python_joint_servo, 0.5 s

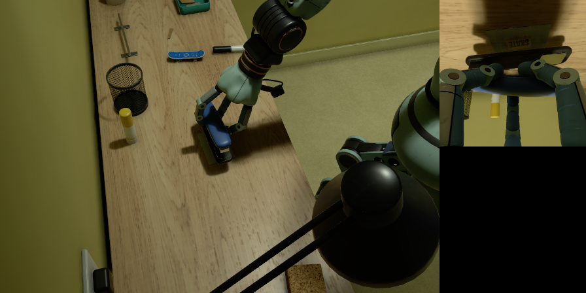R joints -44 17 116 -22 11 -43, 364 388 67, 31 37 -88, -31 91 27, 32, tips 0 -22 144, 18 6 143, -27 16 146. Torso joints 167. Camera 41 890 769, 32 -51 -80, -85 -53 0
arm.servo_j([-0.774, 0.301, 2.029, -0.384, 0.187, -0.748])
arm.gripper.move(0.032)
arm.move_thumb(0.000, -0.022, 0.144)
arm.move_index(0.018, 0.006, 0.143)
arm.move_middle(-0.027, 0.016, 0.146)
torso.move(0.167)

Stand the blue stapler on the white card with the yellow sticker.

arm.servo_j([-0.751, 0.333, 2.055, -0.181, 0.105, -0.966])
arm.gripper.move(0.017)
arm.move_thumb(0.000, -0.015, 0.141)
arm.move_index(0.005, 0.008, 0.138)
arm.move_middle(-0.007, 0.004, 0.138)
